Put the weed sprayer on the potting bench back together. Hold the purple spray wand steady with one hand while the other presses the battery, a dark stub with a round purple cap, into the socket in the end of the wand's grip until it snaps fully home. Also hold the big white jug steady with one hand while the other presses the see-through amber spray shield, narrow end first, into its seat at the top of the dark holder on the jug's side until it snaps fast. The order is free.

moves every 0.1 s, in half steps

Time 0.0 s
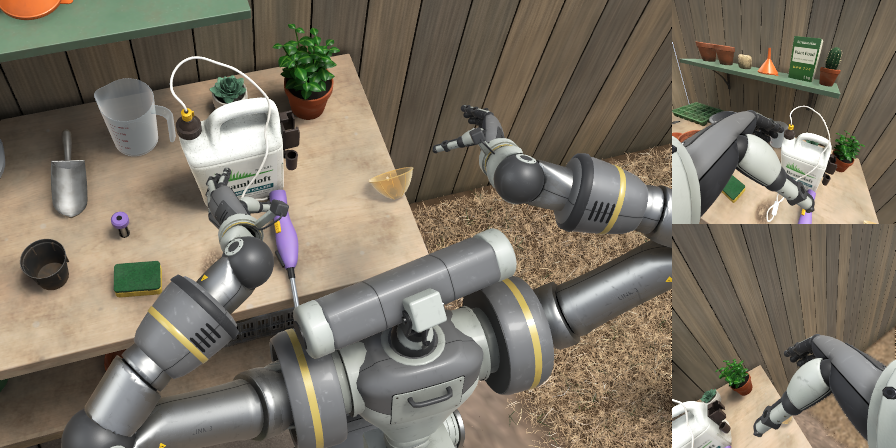C560 R564770457434561543556501583081t513490603i518589604m503590605r489590602l476588586e656759400 L480775426537564567583508445080t513510603i518411604m503411605r489410602l476412586e436772324

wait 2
Ri501500500r500491501l500498501
Rm501500500r500464495l502480506
Ri502500500m502500500r502446473l505455497
Rr502455456l506448474
Rl504466460
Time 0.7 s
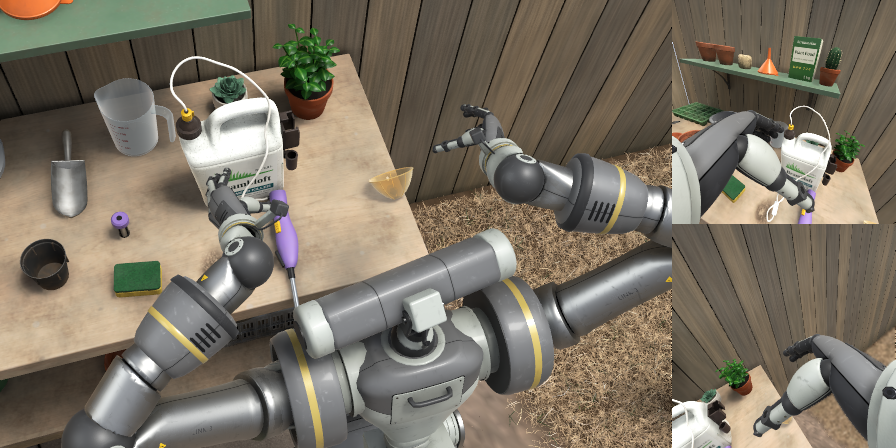C560 R564770457434561543556501583081t513490603i519589604m505590605r491537579l480544584e656759400 L480775426537564567583508445080t513510603i518411604m503411605r489410602l476412586e436772324

Rr501496480l502488467
Rl500499487
Rr500501496l500500496
Rr500501496l500501498 L500500500
R504500502498502501500l500501498
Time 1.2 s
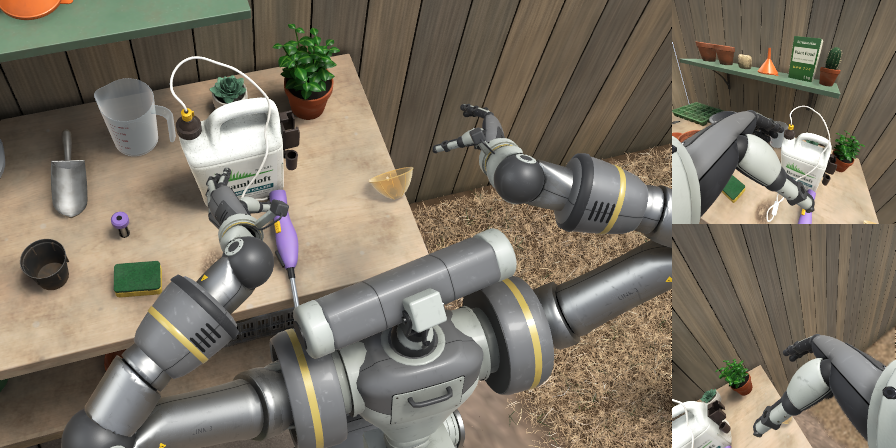C560 R564770457434561543556501583081t513489603i520589604m505590605r492534557l482532551e656759400 L480775426537564567583508445080t513510603i518411604m503411605r489410602l476412586e436772324

R512498507498504504500
R520496513497506507500
R528496517498508508500e514514493
R535496520498512511500e517516489
R541496523494514513500e519522492
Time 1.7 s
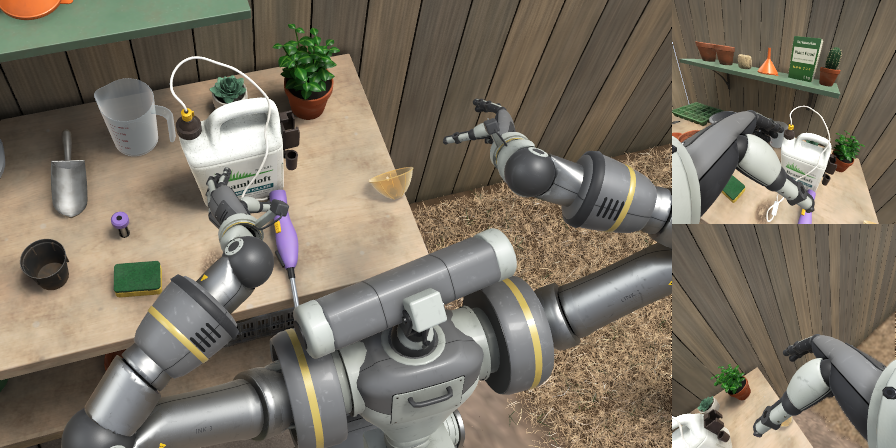C560 R570769461433558547561507579081t513489603i520589604m505590605r492534555l482533550e659762399 L480775426537564567583508445080t513510603i518411604m503411605r489410602l476412586e436772324

R549498528491514515500e523530495
R557502532490516518500e526534495
R562506533491518520500e527538494
R565510534490518521500e527542497
R567516537486520523500e528546499
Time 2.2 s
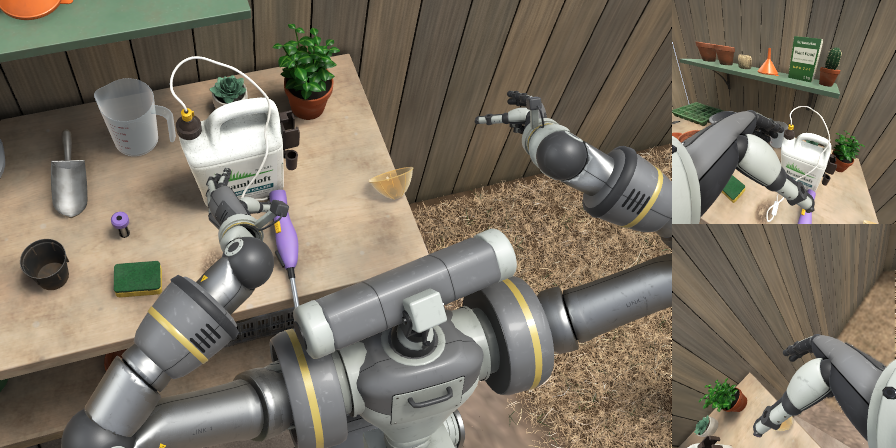C560 R586770469431550552569525568081t513489603i520589604m505590605r492534555l482533550e666772398 L480775426537564567583508445080t513510603i518411604m503411605r489410602l476412586e436772324

R570526541485520524500e527552504
R570534541483518525500e526556507
R565542541481518526500e524560511
R561550542480518528500e519562514
R551562545477516527500e516564521
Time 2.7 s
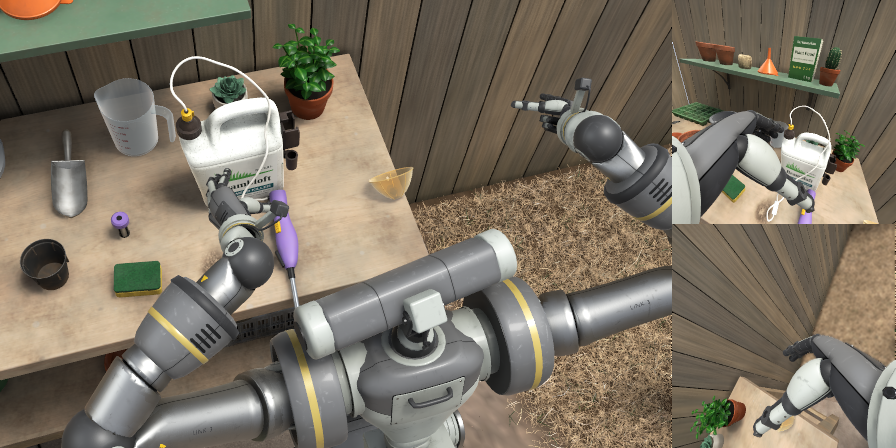C560 R604780480429542556569553549081t513489603i520589604m505590605r492534555l482533550e672788401 L480775426537564567583508445080t513510603i518411604m503411605r489410602l476412586e436772324

R542570546476512525500e510564527
R531576544475510524500e506564532
R515584545472508523500e501562538
R498588544471506521500e493558545
R485592543470504517500
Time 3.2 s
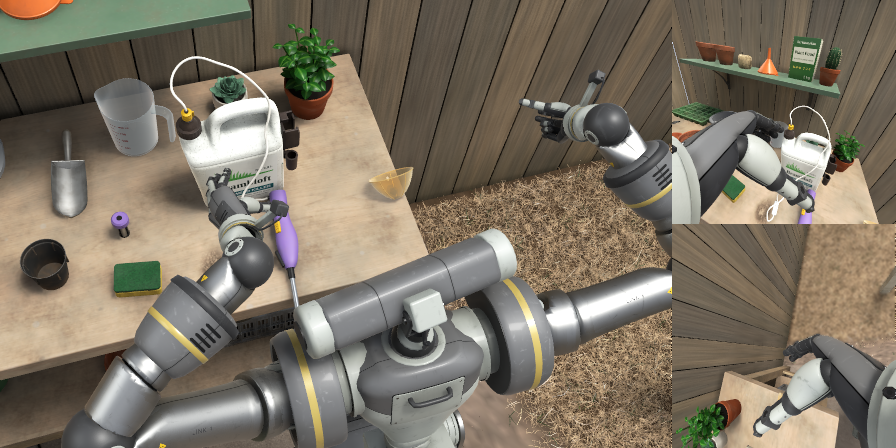C560 R611799491425538553559575529081t513489603i520589604m505590605r492534555l482533550e673805410 L480775426537564567583508445080t513510603i518411604m503411605r489410602l476412586e436772324

R471592540470500512500e480556561
R456590536471498510500e474546560
R444584532473494506500e470536560
R437586527472494501500e463532565
R430580524473492496500e457526566
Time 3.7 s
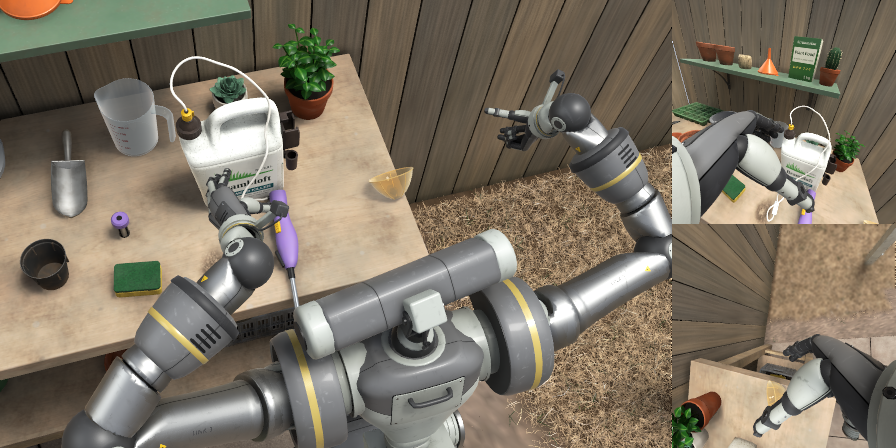C560 R598825502420545539551586506081t513489603i520589604m505590605r492534555l482533550e666817427 L480775426537564567583508445080t513510603i518411604m503411605r489410602l476412586e436772324

R424574519476490492500e453514567
R424566511478490488500e451504563
R426562508480490484500e447498561
R431556507485492481500e446490557
R437550503487492477500e446482552
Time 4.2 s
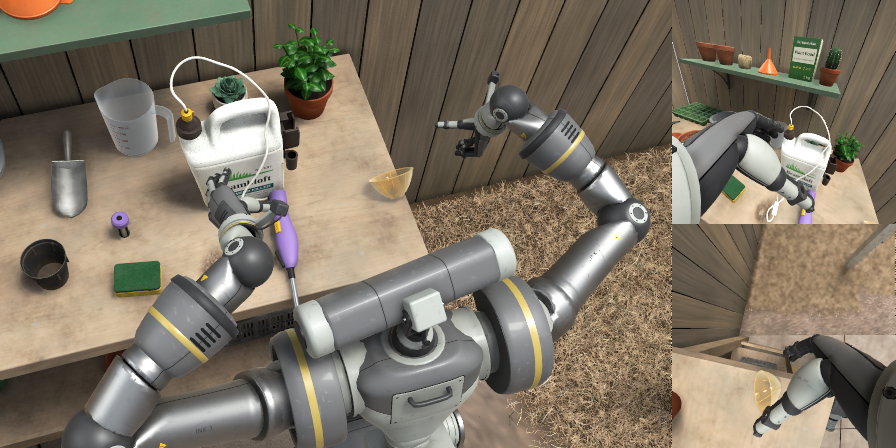C560 R578844505423560522561579495081t513489603i520589604m505590605r492534555l482533550e652818444 L480775426537564567583508445080t513510603i518411604m503411605r489410602l476412586e436772324

R445544503489492476500e444476549
R454538503492492474500e445470543
R464532504496494472500e446466538
R473524506499496469500e447464532
R480518506502498470500e449462528
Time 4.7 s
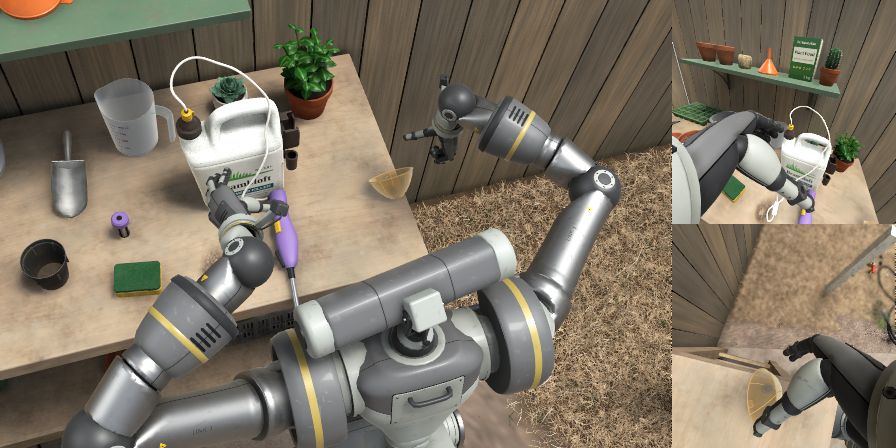C560 R567854506440579513579561494081t513489603i520589604m505590605r492534555l482533550e637810455 L480775426537564567583508445080t513510603i518411604m503411605r489410602l476412586e436772324

R488514508502498470500e453462523
R495510510503500472500e457462518
R500502514504502473500e459462515
R504498514507502474500e463464510
R507494514506502477500e468466506
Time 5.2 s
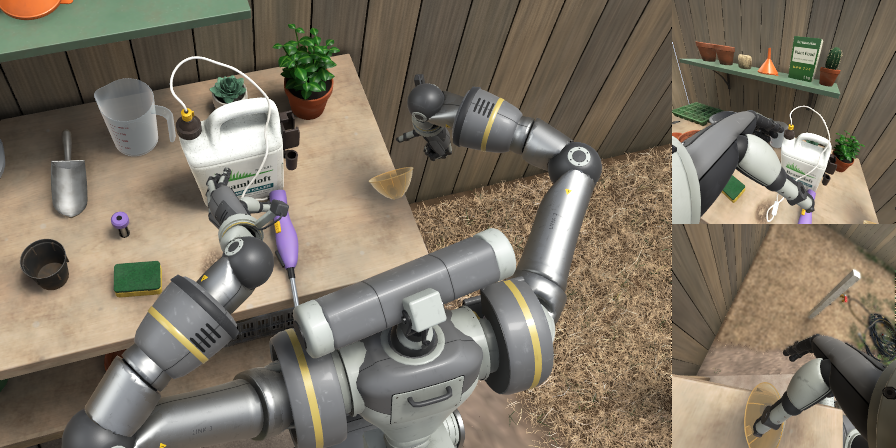C560 R566856508461591516591540496081t513489603i520589604m505590605r492534555l482533550e626800460 L480775426537564567583508445080t513510603i518411604m503411605r489410602l476412586e436772324

R509492513509502480500e472468504
R510492512507502481500e475472502
R509492511506502484500e479476501
R508492509506502487500e484482501
R505494508503502491500e488486500
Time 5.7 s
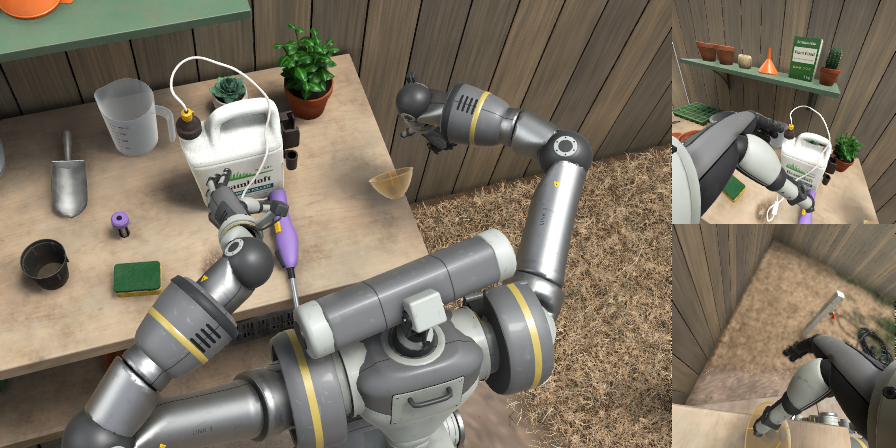C560 R569854512478595522597524496081t513489603i520589604m505590605r492534555l482533550e620793461 L480775426537564567583508445080t513510603i518411604m503411605r489410602l476412586e436772324

R504494507503500493500e490488499
R504496502
hold
R500502500
hold
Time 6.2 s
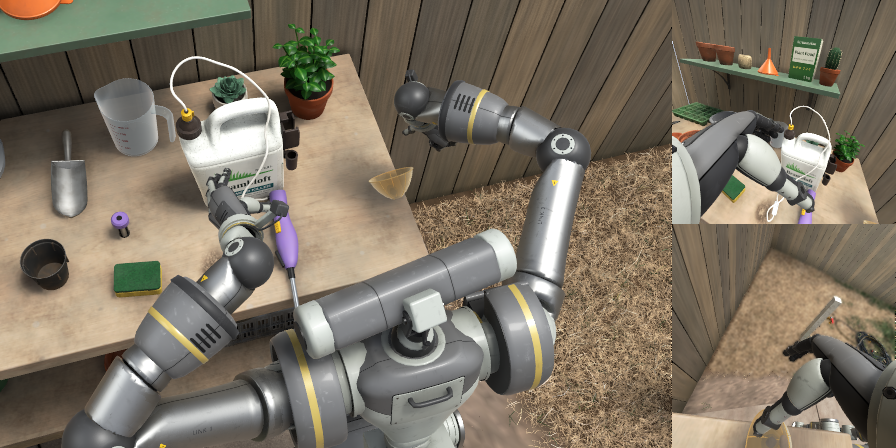C560 R570853513481595524598520496081t513489603i520589604m505590605r492534555l482533550e618791461 L480775426537564567583508445080t513510603i518411604m503411605r489410602l476412586e436772324

hold
hold
Lt500503499i500496498m500498499
Lt500510495i500489494m500492496r500495498l500498499
Lt499516491i500483490m500488493r500488493l499492495
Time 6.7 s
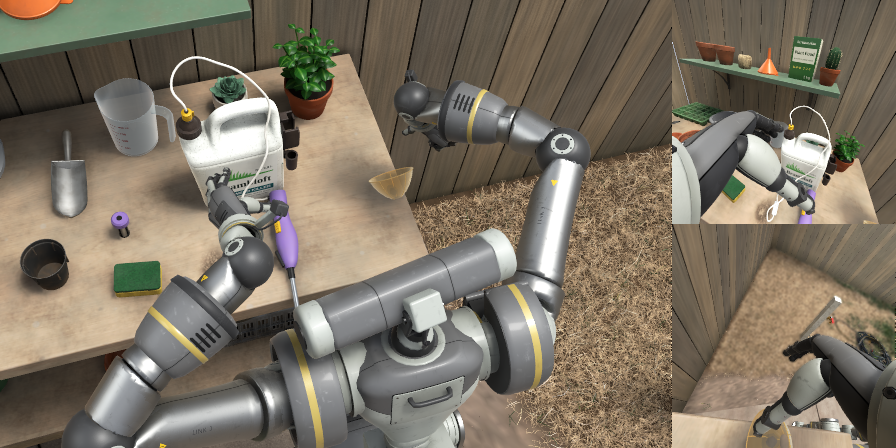C560 R570853513481595524598520496081t513489603i520589604m505590605r492534555l482533550e618791461 L480775426537564567583508445080t513513602i518409603m503408604r489409602l476412586e436772324

Lt499517488i500481487m500482488r500485491l499489491
Lt498512490i500486489r500485489l498485486
Li500492492m500491493
Lm500496496r500494494
Lt501501499l499497496
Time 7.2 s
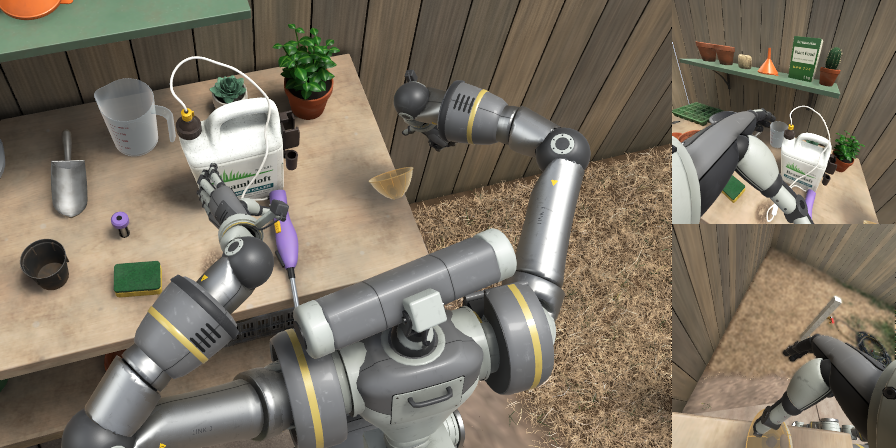C560 R570853513481595524598520496081t513489603i520589604m505590605r492534555l482533550e618791461 L480775426537564567583508445080t511531590i518391591m503390592r489391589l474396571e436772324

Rt500502501i500495501m500498500 L497502502t502501499
R499502498t500505501i500492501m500494500 L485510510501504497500
R499506498t500508501i500489501m500491500 L467522519502508496500
R497508499t500510501i500490500m500490500 L441536534503514493500
R498508497t500511500i500489500m500489500 L421546544503518491500
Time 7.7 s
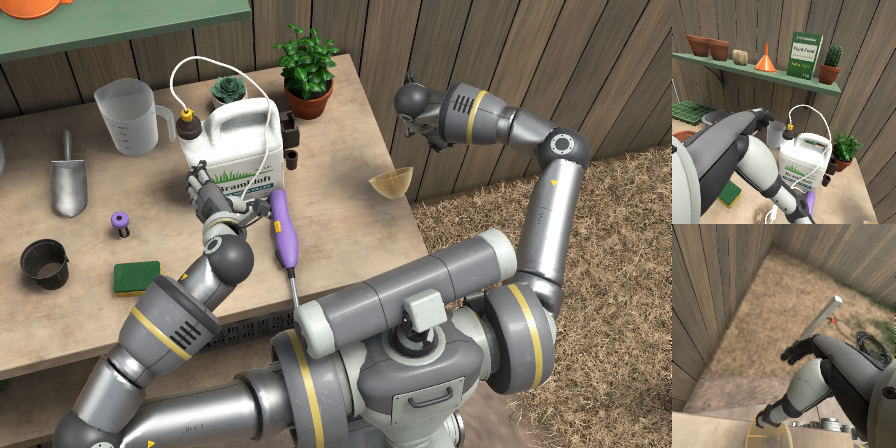C560 R570854513481595524598520496069t513497605i520577606m505581605r492534555l482533550e618792461 L473779430543562565580507441080t512531589i518390590m503389591r489389588l474396572e429782327

R498508497t500511500i500489500m500489500 L415552549505520490500
R498510497t500511500i500489500m500489500 L416554550506520491500
R498514497t500511500i500489500m500489500 L417554549505520492500
R497516495t500511500i500495500m500489500 L417556549503520491500
R496516493t500509500i500495500m500495500 L416556550505520490500e501582528
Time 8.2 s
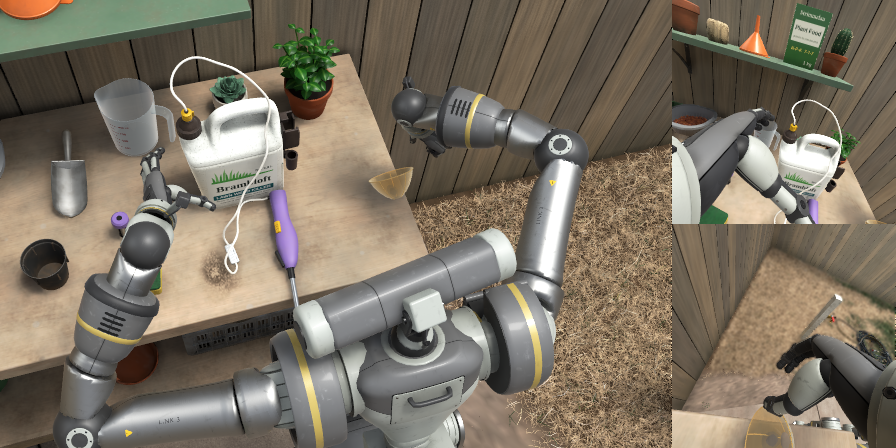C560 R569858512481595524598520496037t513514605i520562606m505564605r492534555l482533550e618793461 L451794443561555557567502426080t512531589i518390590m503389591r489389588l474396571e419820341

R496518493t500503500i500498500m500495500 L416554550505518490500e503548519
R497518492t500499500i500499500m500499500 L420554550505518492500e502536525
R497520495t500508498i500495499m500494499r500500499l501500499 L425556554505520492500
R497518495t500501500i500499500m500499500r500500501 L439560557505518492500
R496518493t500506499i500497499m500497499r500500499 L456564560505518492500
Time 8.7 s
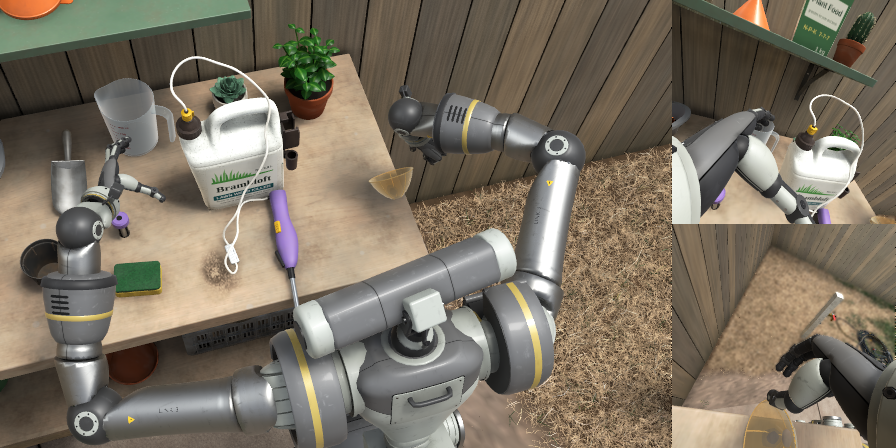C560 R568863510481595524598520496024t513521604i520557605m505558605r492534555l482533550e618795462 L431809457575546547553500415080t512531589i518390590m503389591r489389588l474396571e420832351

R496516493t500498500i500502500m500502500r500500501 L475570564505516492500
R497518495 L491576570505516492500
R497514495l500500501 L504580572505516492500
R498510497t500499501 L509580573505514492500
R498508497 L509580573503514493500
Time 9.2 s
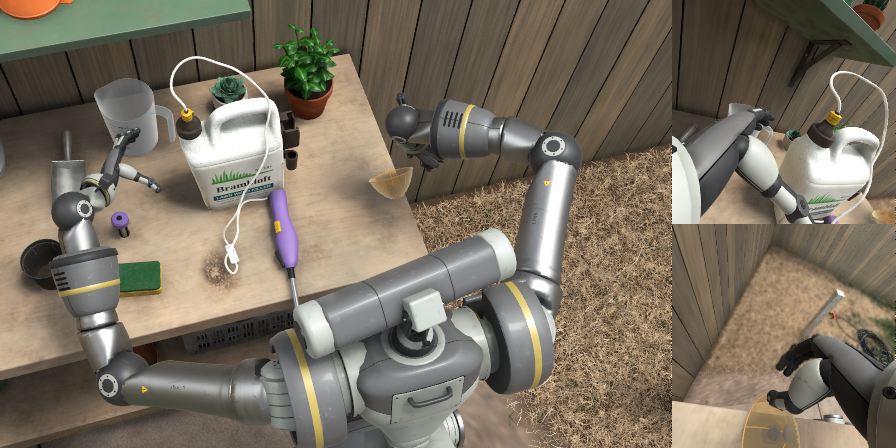C560 R567867509481595524598520496028t513519604i520559605m505560605r492534556l482533550e617797463 L429829476585538536539500408080t512531589i518390590m503389591r489389588l474396571e427847372

R499508498 L509576568503514493500
R499506498 L508558552501510494500
R499506498 L507538533501506497500
L503516515
L501506504
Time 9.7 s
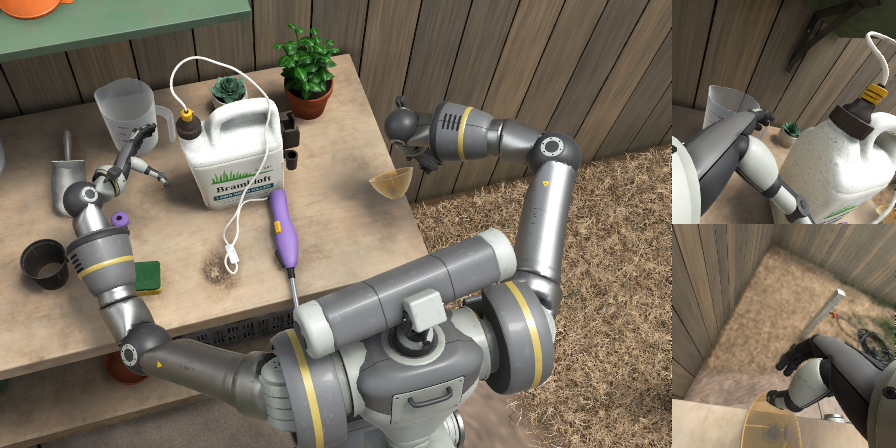C560 R567868508481595524598520496028t513519605i520559605m505560605r492534556l482533550e617798463 L431843488589534529531500405080t512531589i518390590m503389591r489389588l474396571e433851386

L500500500500500500500
hold
L500500500
R499504498 L507502503
R497510495 L518506505
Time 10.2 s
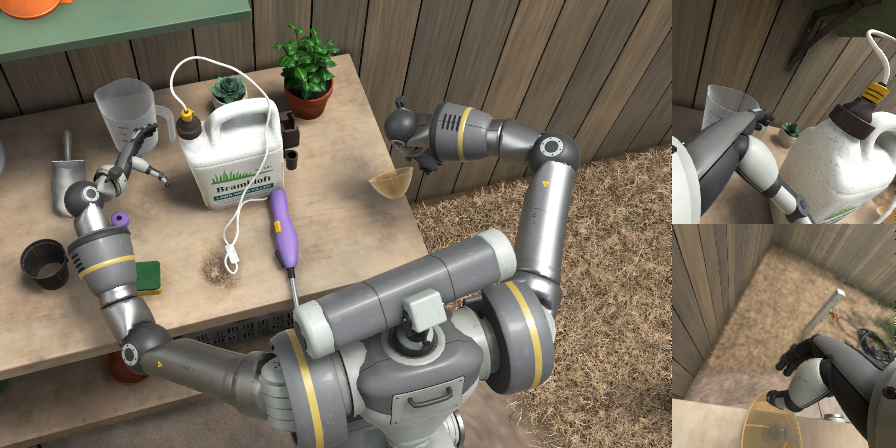C560 R567869508481595524598520496028t513519605i520559605m505560605r492534556l482533550e617798463 L432843488589534529531500405080t512531589i518390590m503389591r489389588l474395571e434851386

R497518492 L533512510
R496522491 L542516513
R495526492 L546518515
R493526490 L547518517
R493526490 L547518517
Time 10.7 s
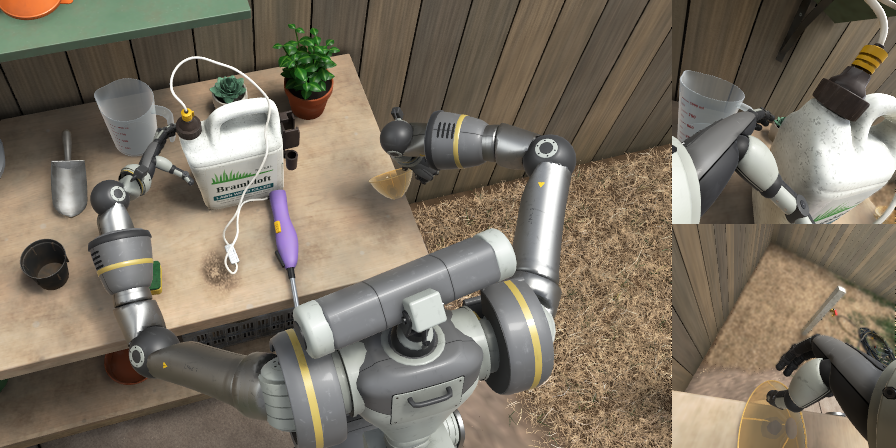C560 R565875505481595524598520496028t513519605i520559605m505560605r492534556l482533550e615801464 L444847492589534529531500405080t512532589i518390590m503389591r489389588l474395571e436856386

R496524491 L545516514
R498518494 L537512512
R501512497 L533514514t499499500
R501508502501500502500 L524510511
hold
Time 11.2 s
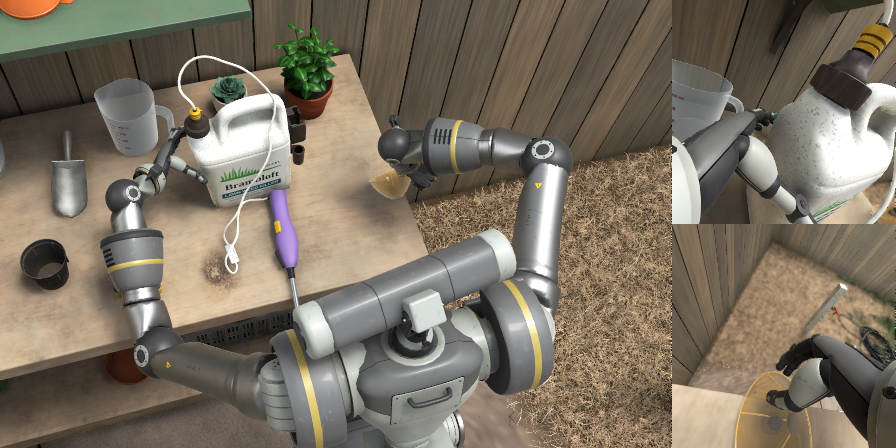C560 R565879504481595524598520496028t513519605i520559605m505560605r492534556l482533550e615803464 L449849493590534528530500404080t514532588i518390590m503389591r489389588l474395571e438858387

hold
hold
Lt499499501
Rt500502499i500501500 Lt499499502i500501501m500501501l501501501
Rt500505499i500497500m500497500 L502502499t499496504i500504503m500504503r500504503l502504504
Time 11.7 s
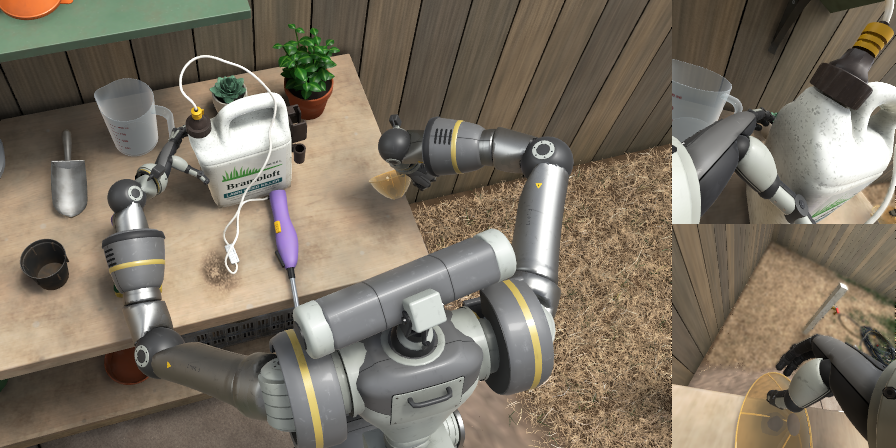C560 R565879504481595525598521497027t513520604i520560605m505560605r492534556l482533550e615803464 L450849494590534528530500405080t513531589i518391590m503390591r489389588l475397572e438858387

Rt500506500i500496501m500496501 L498500494t500495505i500505504m500505504r500505504l502505505
Rt500504500i500496500m500496500 L496500493500500500500i500505504m500505504l501505505
Rt500503500i500495500m500495500 L498498497i500505504m500505504r500504504l500505505
Rt500504500i500494500m500495500 Lt500498502i500499500m500505504r500504503l500505504
Ri500495500m500495500 Lt500498501i500499499m500505503r500504503l500505504
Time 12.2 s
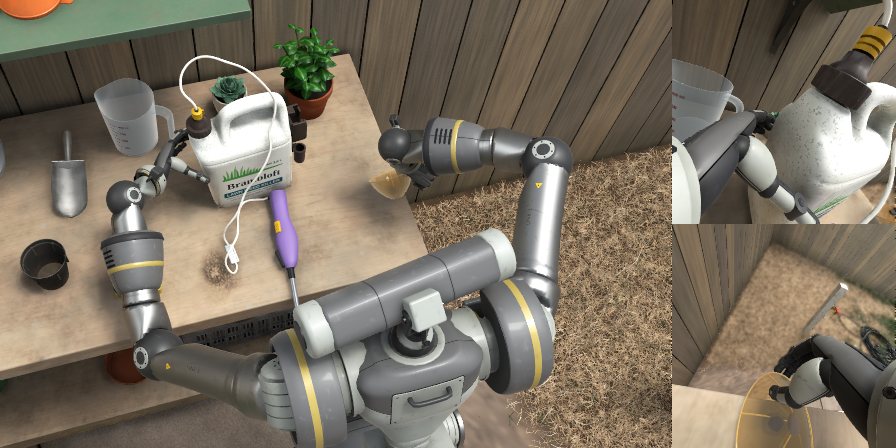C560 R565879504481595524598521497015t513526604i520553605m505554605r492534556l482533550e615803464 L450849493590534528530500405080t513526594i517395594m503397597r489396593l476406581e438858386

Rt500503500i500495500m500495500 Lt500497502m500505504r500505504l500507505
Rt500504500i500494500m500495500 Lt500496502m500505503r500504503l500504503
Rt500504500i500494500m500495500 Lm500499500r500504503l500505503
Rt500504500i500494500m500495500 Lt500500499i500502502m500501500l500494496
Rt500504500i500495500m500495500 Lt500498501i500504502m500502500r500501501
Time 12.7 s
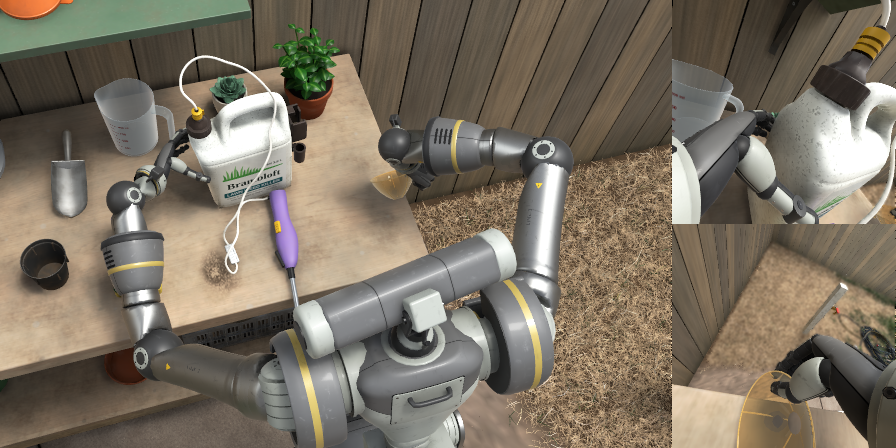C560 R565879504481595525598521497001t513531605i520545606m505545605r492534556l482533550e615803464 L450849493590534528530500405080t512523595i517394594m503399599r489400597l476409584e438858386

Rt500501500i500497499m500499500 Lt500494503i500506503m500505501r500503501
Rt501512495i498493497m500495497r500500498l500500499 Li500504502
R499498498t504529485i496487493m499488492l500500498 Lt501492504i500504502m500506502r500503501l500500499
R497488499t507542470i495481488m498480486r500500497 Lr500502501l500501500
R494474499t509543466i494480487m498479485l501500498
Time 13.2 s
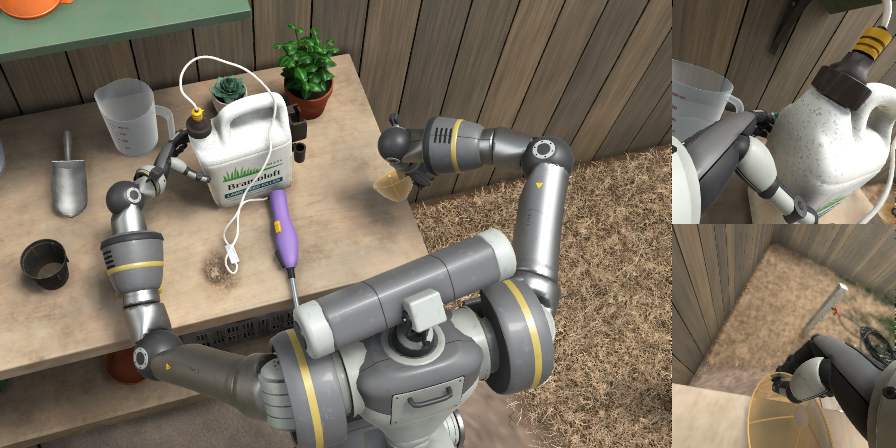C560 R564877504481595525598521497000t512534604i519541605m505544604r492534554l482533549e615802464 L450849493590534528530500405080t513522597i517398595m503400599r489401597l477408583e438858386

R489456498t510544466i493479487m498478485r500500498l501500498 Li500503502
R484440498501498497500i493477485m498478484r500500498e491464497
R478436503504488495500t509542467r500500498l500500498e483460497
R473440506507480493500i492476485r500500498l500500498
R469446511510474489500
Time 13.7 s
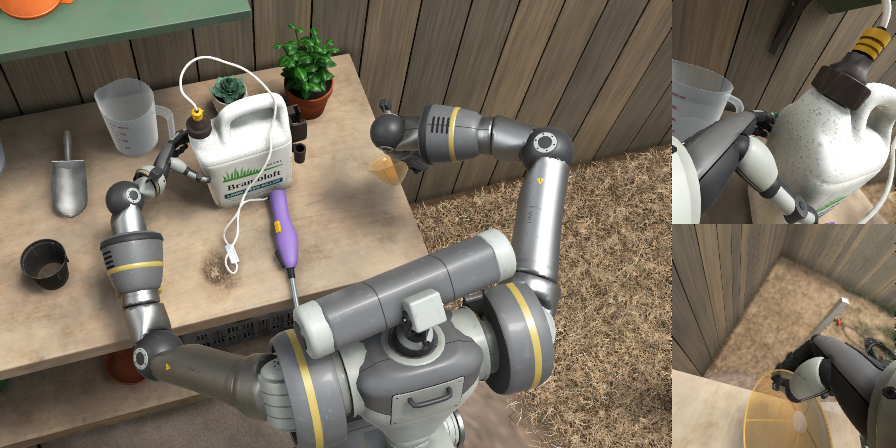C560 R559861504482595526598516507000t513534603i520542605m505543604r492534551l482533546e612794463 L450849492590534528530500404080t513521597i517397595m503400599r489401597l477409584e438858386

R465450513511470488500r500500498l500500498
R462452515511470488500
R463450517512470485500
R463450517513470484500r500501498l500501499 Lt501495502m500506502r500503501
R464450514513470484500
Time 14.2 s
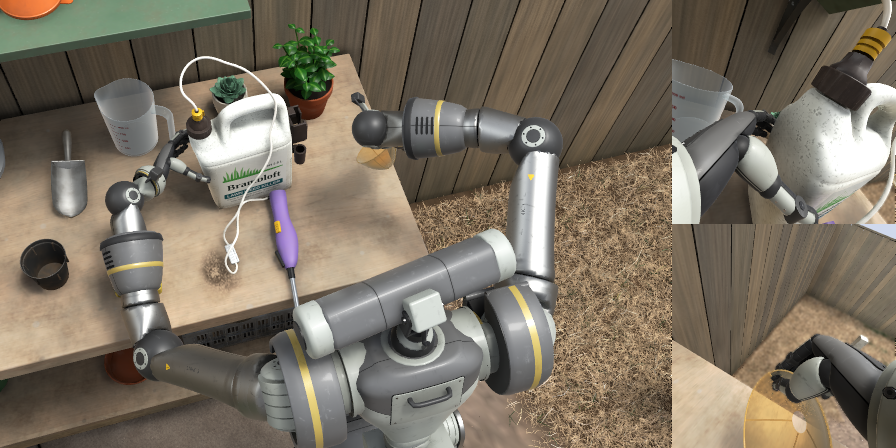C560 R549848509487594533593500536000t513534603i520542605m505543604r492534549l482533544e605786462 L450849492590534527529500404080t513521597i517397595m503400599r490401597l477409583e438858386

R464450514512470482500
R462448515511470481500
R462448515511472481500m498478485r499501499l500501499
R463450517512474482500
R463450517514474481500e467468486
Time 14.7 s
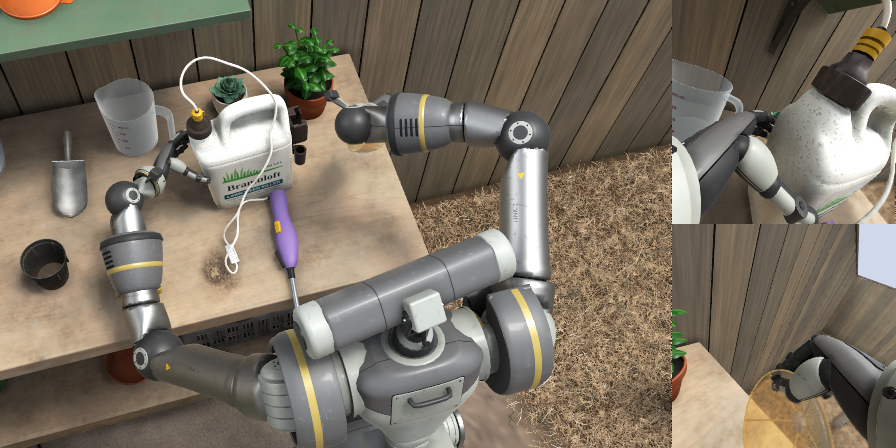C560 R539833513494591540579480558000t513534603i520542605m505543605r491536548l482535543e597779460 L450849492590534527529500404080t513521597i517397595m503400600r490401597l477408583e438858386

R460450516515474479500
R456450517514476477500
R453454519515476476500
R451458520515478476500 Lt502496502i500502502m499507503
R451460520515480476500e462502496
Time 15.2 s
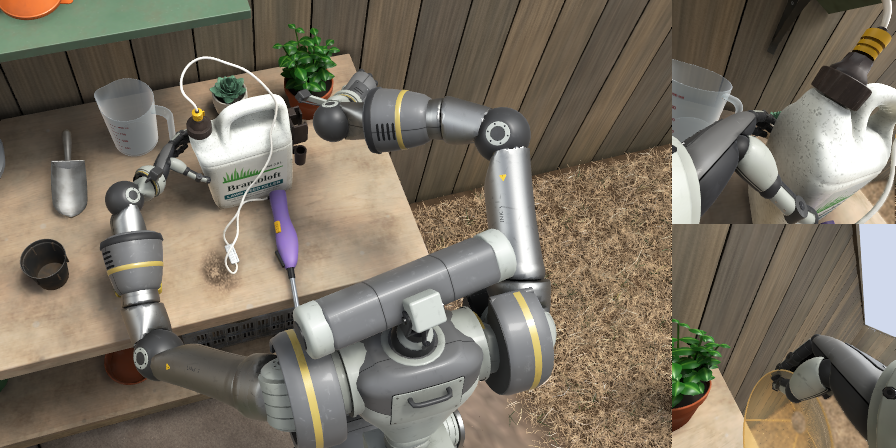C560 R526820518504585552557455569000t513534603i520542605m505543605r491536548l482535543e585772456 L450849492590534527529500404080t513522597i517397595m503401600r490401597l477408583e438858386

R451462520517480475500e466508499
R453464519517480475500e462502494
R452462517519482474500e462504494
R452464517519482474500e465510497 Lm500506501
R452472515515484479500
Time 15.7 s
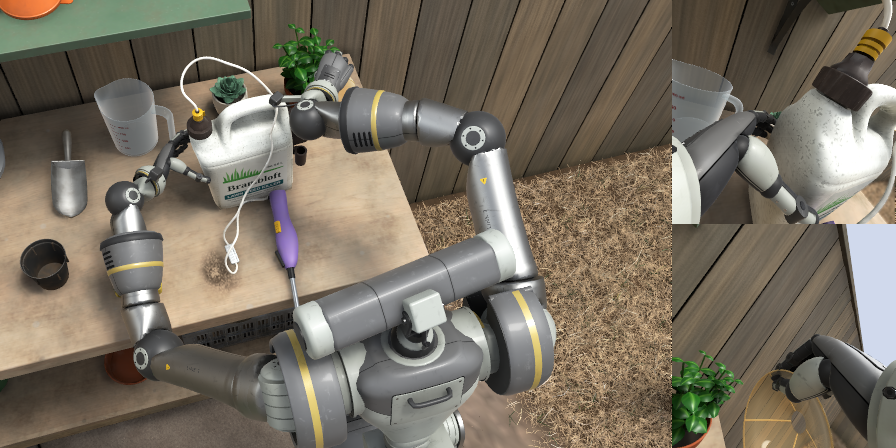C560 R513810523513574566531433568000t513534603i520542605m505543605r491536548l482535543e575774455 L450849492590534527529500404080t513522597i518397596m503401601r489401597l477408583e438858386

R453476509513488484500
R453486497508492490500
R453496490504496495500 Li499502501r500503502
R462500489
R475502490e480514499
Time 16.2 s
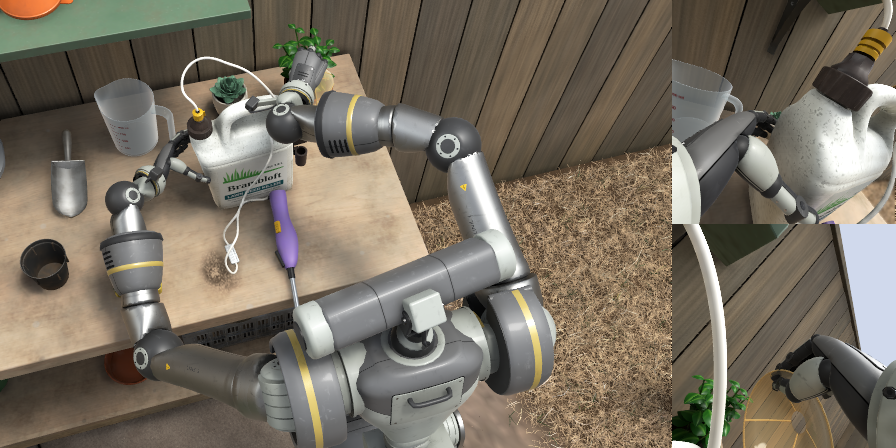C560 R502807522515569571523428565000t513534603i520542605m505543605r491536548l482535543e565775452 L450849492590534527529500404080t513522597i517397596m504401600r490401598l477408583e438858386

R488502496e495512503 Lr500505502
hold
hold
hold
hold
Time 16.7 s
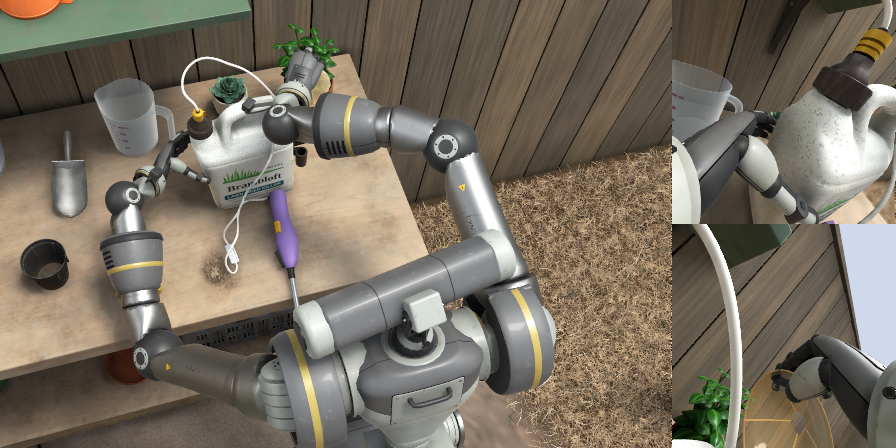C560 R501807521515569571523428565000t513534603i520542605m505543605r491536548l482535543e564777453 L450849492590534527529500404080t513522597i517397596m504401600r490402598l477408583e438858386

R501502502
hold
R502504503 Li501501500m499506501r499505502
hold
hold
